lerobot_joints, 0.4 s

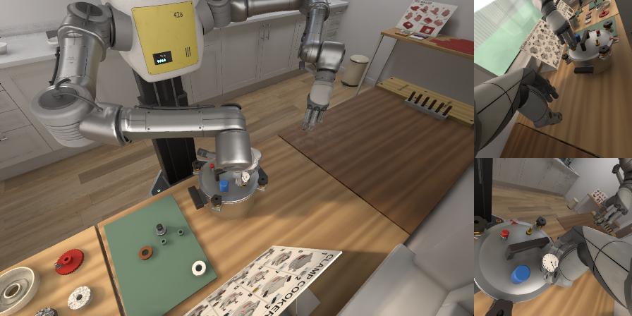R joints 72 39 -69 86 113 -68 -64, 624 -46 174, 0 0 -100, -44 90 0, 38, tips 14 24 134, 26 79 135, 7 78 135, -12 47 60. L joints 71 80 -82 118 90 -35 -2, 603 271 232, 0 0 -100, -57 82 0, 32, tips 15 -27 135, 26 -74 136, 7 -75 136, -11 -43 71. Torso joints 802. Base. Camera 956 -342 703, -55 44 -71, 61 79 2
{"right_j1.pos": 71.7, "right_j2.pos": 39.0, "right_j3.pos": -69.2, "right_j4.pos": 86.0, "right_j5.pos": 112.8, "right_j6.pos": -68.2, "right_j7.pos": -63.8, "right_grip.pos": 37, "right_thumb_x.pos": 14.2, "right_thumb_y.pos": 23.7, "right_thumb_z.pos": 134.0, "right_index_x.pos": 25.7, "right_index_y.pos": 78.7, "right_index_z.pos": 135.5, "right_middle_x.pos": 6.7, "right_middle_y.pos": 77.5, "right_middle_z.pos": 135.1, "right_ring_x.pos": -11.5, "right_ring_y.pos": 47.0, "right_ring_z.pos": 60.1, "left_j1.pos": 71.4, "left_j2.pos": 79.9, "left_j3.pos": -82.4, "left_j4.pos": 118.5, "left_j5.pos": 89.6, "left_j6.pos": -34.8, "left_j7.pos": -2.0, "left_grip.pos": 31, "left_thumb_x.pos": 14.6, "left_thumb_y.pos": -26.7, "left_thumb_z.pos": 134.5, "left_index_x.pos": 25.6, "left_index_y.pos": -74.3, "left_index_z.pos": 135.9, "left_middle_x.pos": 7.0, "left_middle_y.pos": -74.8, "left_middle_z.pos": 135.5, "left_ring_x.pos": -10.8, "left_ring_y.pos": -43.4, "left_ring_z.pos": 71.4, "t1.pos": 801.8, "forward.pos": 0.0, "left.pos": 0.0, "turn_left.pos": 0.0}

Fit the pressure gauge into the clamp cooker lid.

{"right_j1.pos": 71.4, "right_j2.pos": 38.9, "right_j3.pos": -69.3, "right_j4.pos": 85.9, "right_j5.pos": 112.7, "right_j6.pos": -68.1, "right_j7.pos": -64.0, "right_grip.pos": 22, "right_thumb_x.pos": 12.2, "right_thumb_y.pos": 45.1, "right_thumb_z.pos": 128.9, "right_index_x.pos": 24.7, "right_index_y.pos": 67.1, "right_index_z.pos": 132.6, "right_middle_x.pos": 7.7, "right_middle_y.pos": 69.3, "right_middle_z.pos": 133.1, "right_ring_x.pos": -11.6, "right_ring_y.pos": 47.1, "right_ring_z.pos": 60.1, "left_j1.pos": 71.4, "left_j2.pos": 79.9, "left_j3.pos": -82.4, "left_j4.pos": 118.5, "left_j5.pos": 89.6, "left_j6.pos": -34.8, "left_j7.pos": -2.0, "left_grip.pos": 30, "left_thumb_x.pos": 14.4, "left_thumb_y.pos": -26.8, "left_thumb_z.pos": 134.5, "left_index_x.pos": 25.7, "left_index_y.pos": -74.2, "left_index_z.pos": 135.9, "left_middle_x.pos": 7.0, "left_middle_y.pos": -74.7, "left_middle_z.pos": 135.5, "left_ring_x.pos": -10.8, "left_ring_y.pos": -43.4, "left_ring_z.pos": 71.5, "t1.pos": 801.5, "forward.pos": -0.1, "left.pos": -0.1, "turn_left.pos": 0.0}
